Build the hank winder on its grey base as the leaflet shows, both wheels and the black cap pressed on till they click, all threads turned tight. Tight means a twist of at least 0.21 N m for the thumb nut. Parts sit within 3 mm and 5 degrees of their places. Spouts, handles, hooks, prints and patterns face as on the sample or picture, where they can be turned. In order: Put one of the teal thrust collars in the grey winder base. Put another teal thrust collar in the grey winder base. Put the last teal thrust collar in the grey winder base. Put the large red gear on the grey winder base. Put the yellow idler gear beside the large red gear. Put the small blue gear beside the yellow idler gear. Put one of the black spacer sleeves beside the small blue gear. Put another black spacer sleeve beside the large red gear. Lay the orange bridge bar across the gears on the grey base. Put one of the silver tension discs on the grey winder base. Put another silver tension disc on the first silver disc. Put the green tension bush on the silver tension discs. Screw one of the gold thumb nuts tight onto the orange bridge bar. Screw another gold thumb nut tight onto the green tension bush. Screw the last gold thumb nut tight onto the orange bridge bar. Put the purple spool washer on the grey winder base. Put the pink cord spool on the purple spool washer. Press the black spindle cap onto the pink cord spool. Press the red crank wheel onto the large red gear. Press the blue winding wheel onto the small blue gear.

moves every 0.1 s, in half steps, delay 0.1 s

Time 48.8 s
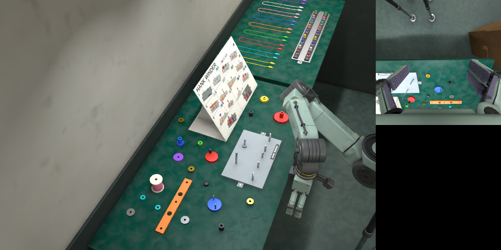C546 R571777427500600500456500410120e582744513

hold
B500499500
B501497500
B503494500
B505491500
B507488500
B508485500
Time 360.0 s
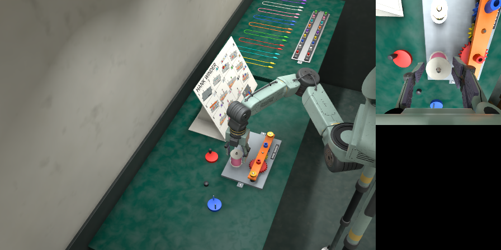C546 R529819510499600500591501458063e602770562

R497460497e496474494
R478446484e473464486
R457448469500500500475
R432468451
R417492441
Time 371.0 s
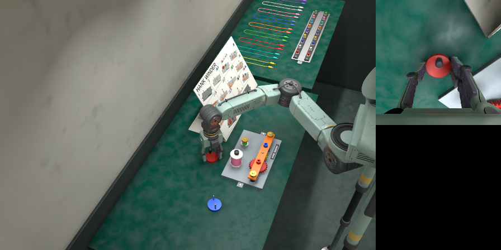C546 R503833521500600500594500534054e586780557

R500482500
R502460501500502500500
R509436499500510500500
R522420500499520502500e518458503
R543414505498528504500e541456511
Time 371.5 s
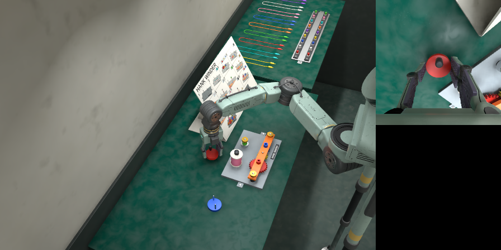C546 R504824521500600500596501529054e587774557

R565416510498532504500e565456517
R585432510499532502500e579462519
R595450506499534502500e599446514
R604466490499534502500e607446509
R609480475499534502500e601462504
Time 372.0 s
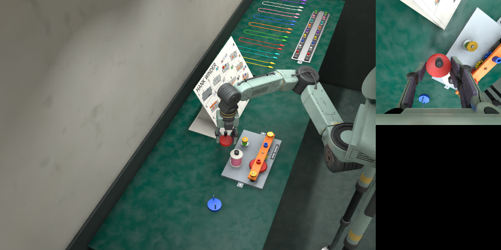C546 R524806523495600500600505500054e609762561

R599496451498534504500e581478500
R590510436499536502500
R580526423499534502500
R571538426499532502500e521506502
R545546450499524502500
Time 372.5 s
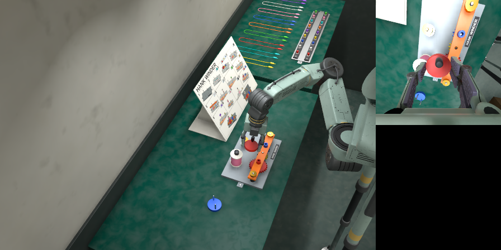C546 R548808508492600503595509471054e624758561

R521548476497514501500
R505536493
R501520498
R500508500
hold
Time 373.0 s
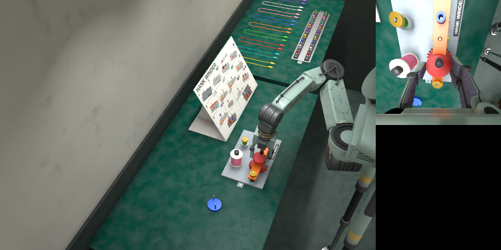C546 R552816503492600503592509462054e624762562

R500500500
hold
R500500500
R500504500
R500510500
R501512498
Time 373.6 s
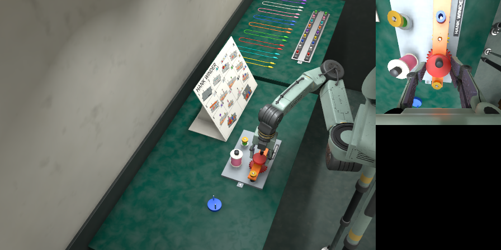C546 R552818503492600503592509462054e624762562

R498508499
R497504501
R497504503
R495504502
R495504502500500496500
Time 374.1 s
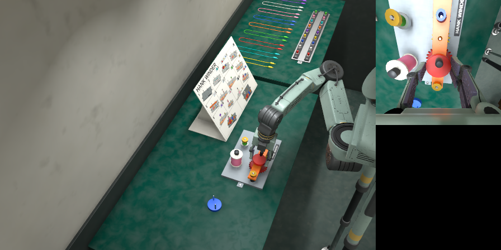C546 R551819503491600503592509462054e624763562

R497502501497500492500
R500504500496500490500
R502506501496500490500
R500504500497500492500
hold
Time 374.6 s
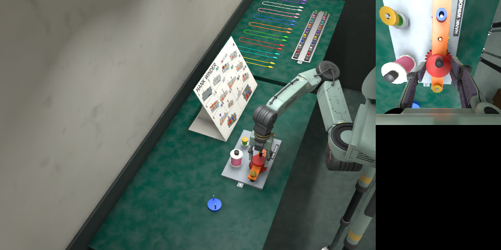C546 R551820503499600500592500462054e620763562

hold
hold
R501504498
R501510498
R501514498e502500501
R500518500500500500500
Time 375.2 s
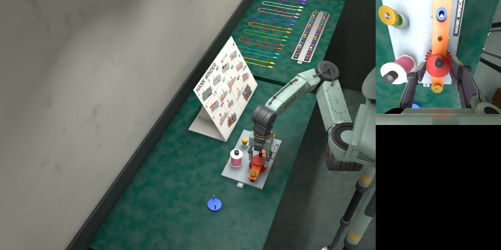C546 R551820503499600500592501462054e620763562

R500520500
R500524500
hold
hold
R500512500
R500504500500500500513
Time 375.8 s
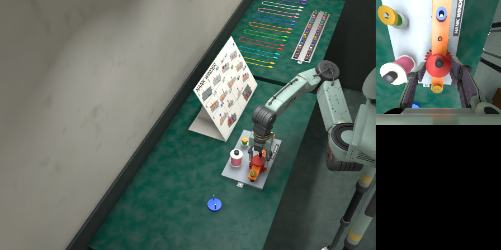C546 R551820503500600500592500462054e620763562

hold
R500502500
hold
hold
R500500500
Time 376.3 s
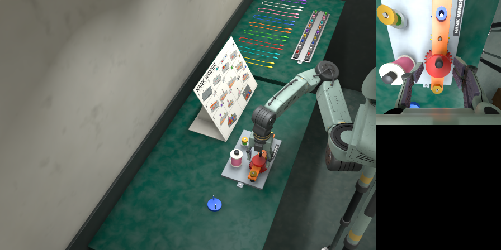C546 R551821503500600500592500462067e620763562

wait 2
R498484499
R493468495
R477462477500494500500
R454466459500488500507e428468485
R437476443501482498500e400470479
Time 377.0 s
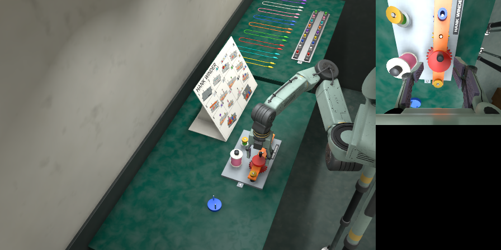C546 R548814500499600500593501464067e612759561

R428486434500478500500e390478473
R423494430500478500500e388488467
R423496430500478500500e393492461
R423500430500478500500e397496456
R422502432499478502500e405500453
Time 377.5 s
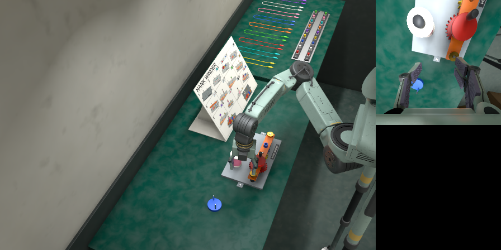C546 R529811483501600501599499483074e583755551

R422506432499478502500e409504448
R423510430499478502500e413508443
R424514433499480502500e420512442
R427518436499480502500e426516440
R450526455499484502500e450518459
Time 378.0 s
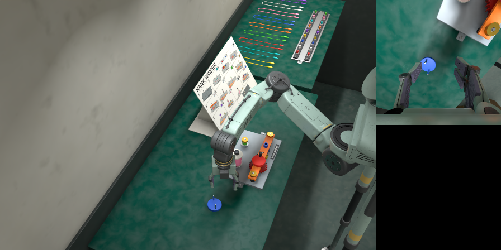C546 R509814465501600500600499502074e561757536

R474532478499492502500e474518480
R492526494
R496518498499498502500
R500508500
hold
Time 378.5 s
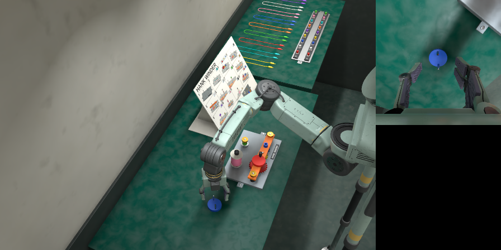C546 R504820460500600500600500508074e557760533

hold
hold
R500516500
R500534500
R500558500
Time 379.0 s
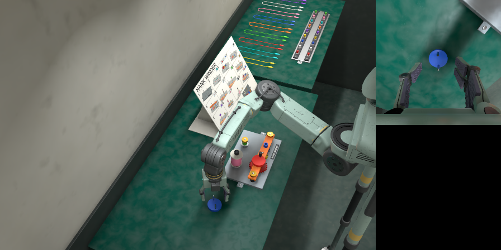C546 R504823460500600500600500508074e557762534

R500568500500500500489e496526505
R500552500
R499526502
R500508500
R500502500
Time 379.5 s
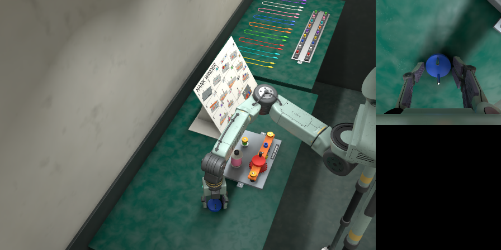C546 R504833461500600500600500508063e556766534

hold
R500500500500500500460
R500500500500500500460
R500500500500500500460
R500500500500500500490
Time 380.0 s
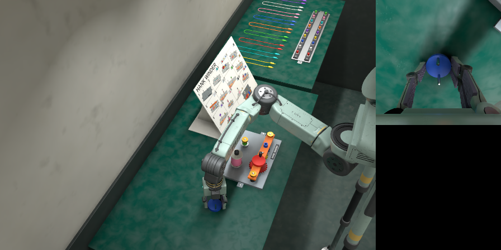C546 R504833460500600500600500508055e556766534

R500500500500500500490
R500500500500500500490
hold
hold
hold
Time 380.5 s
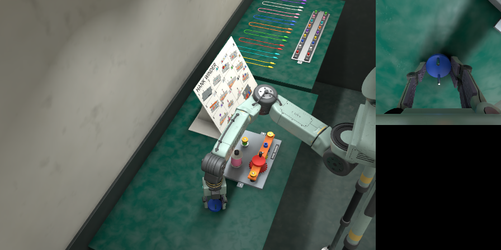C546 R504833460500600500600500508054e556766534

hold
R501482503
R504462506500502500500
R517444520500506500500
R534438536499512502500e545464532
R552438557499516502500e568462549
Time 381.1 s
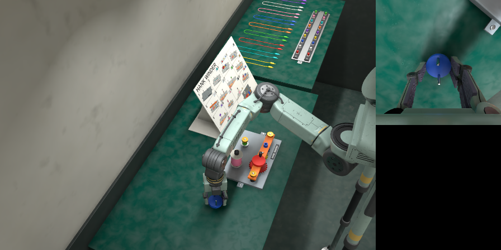C546 R506825463499600500600501505054e561761538

R562446568499518502500e582468557
R569454577501520503500e594476560
R572460581502520501500e600482556
R574466582500520500500e608488553
R576470582500520500500e614494549
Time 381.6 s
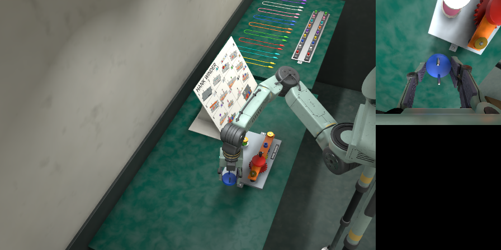C546 R523812482496600500599504489054e586755552

R576474582502520501500e617498541
R575480584502520501500e619502531
R575484584502520501500e625510527
R575488584501520503500e627518519
R575494584501520503500e628526511
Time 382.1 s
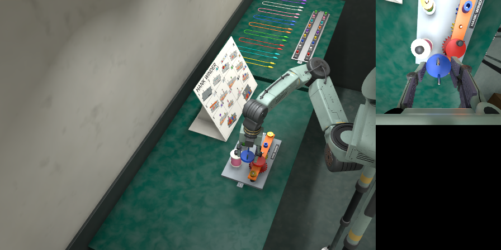C546 R542806503494600502596506471054e618757561

R578500588502520501500e631534504
R575516584502520501500e624540494
R568534575502518501500e612542487
R544546549502514501500
R519548521500508500500
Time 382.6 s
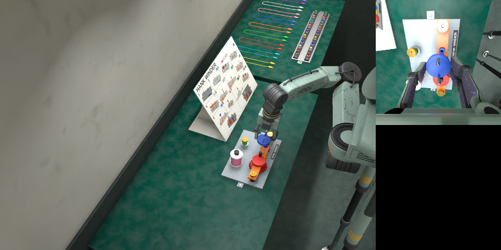C546 R561810524492600504589509455054e648767559

R503534503
R500520500500502500500
hold
R500502500
hold
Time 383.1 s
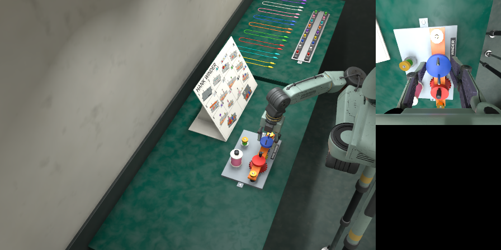C546 R562817525492600504588509453054e649770559

hold
R500502500
R498506499
R498510499
R500512500
R499508502
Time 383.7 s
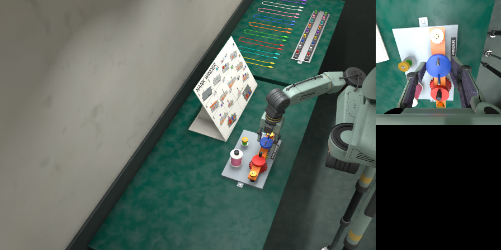C546 R562819525492600504588509453054e649771560

R497502501
R495502502
R497502503501500498500
R499502502498500495500
R499502502497500492500
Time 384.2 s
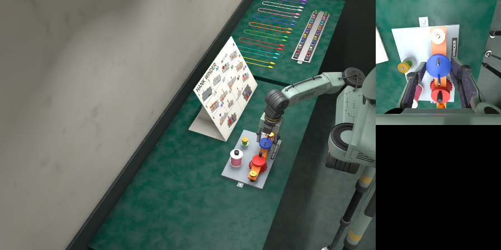C546 R562819526495600503588506453054e647771560

R500504500496500490500
R500506500496500490500
hold
hold
hold
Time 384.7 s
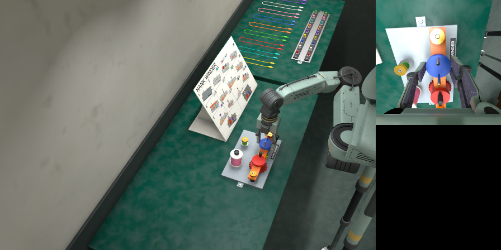C546 R562820526500600500588500453054e644771561

R501504498e501494498
R499510497
R501512498
R501516498500500500500
R501520498
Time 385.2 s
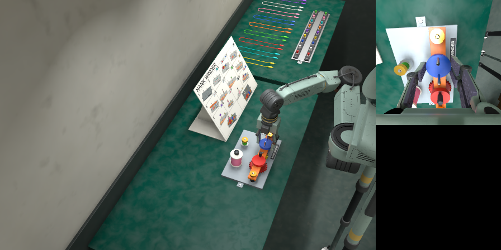C546 R562820525500600501588501453054e644770561

R501522498
R501524498
hold
hold
R500512500
R500504500500498500513
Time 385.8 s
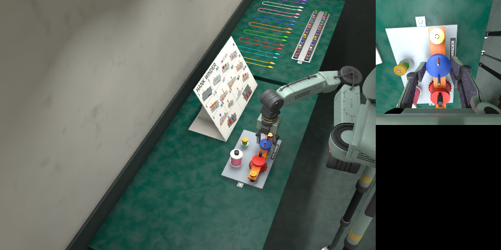C546 R562820525500600501588501453054e644770561

R501502498
R501500498500500500500
hold
hold
hold
R500488500
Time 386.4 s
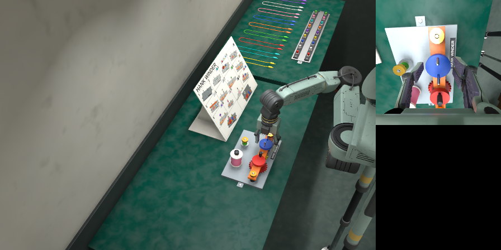C546 R562821525500600501588500453067e644770561

R500474500497500501500
R499456502
R498444504e498472495
R497432507e492462492
R495430511e502444486
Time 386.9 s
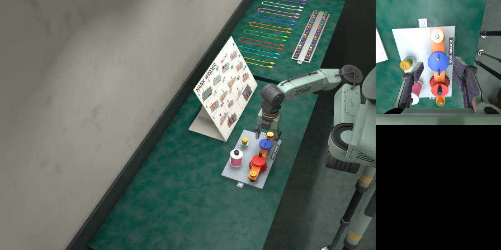C546 R561811526500600500588500453067e644765560

R495442513e506438481
R495456511500500500513e505450483
R499476508
R499488506
R498496504
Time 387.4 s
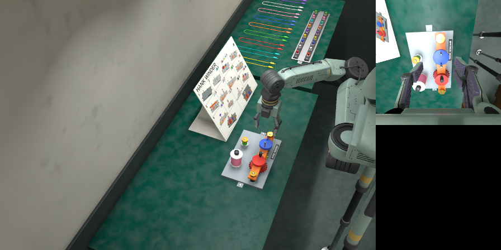C546 R561799528500600500588500453076e645755557

hold
hold
R500500500
hold
hold
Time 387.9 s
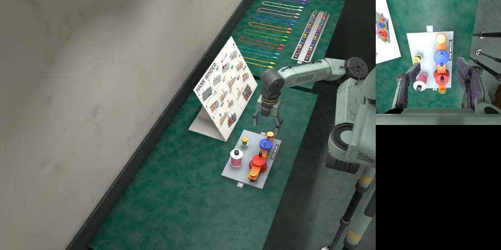C546 R560798529500600500588500453080e644755557

hold
hold
hold
hold
hold
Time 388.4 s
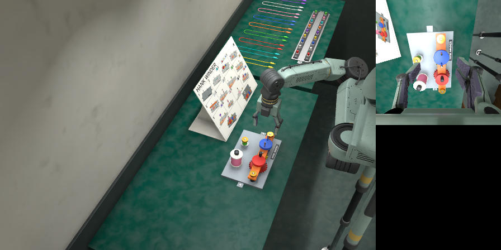C546 R560798529500600500588500453080e644755557

done
